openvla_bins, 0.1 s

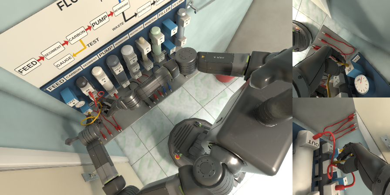R -240 27 832, -91 -31 29, -7 79 61, 8, tips 15 34 124, 25 56 127, 6 58 125, -10 41 64, -21 39 58. L -311 110 885, -37 -65 67, -17 -66 -73, 6, tips 14 -36 124, 24 -53 126, 6 -61 126, -10 -41 64, -22 -39 58. Base. Camera 972, -11 -36 -92

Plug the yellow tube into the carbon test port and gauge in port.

128 128 128 128 128 128 72 128 127 128 128 128 128 128 128 128 128 128 128 128 128 128 128 128 128 128 128 128 71 128 128 128 128 126 128 128 128 128 128 128 128 128 128 128 128 128 128
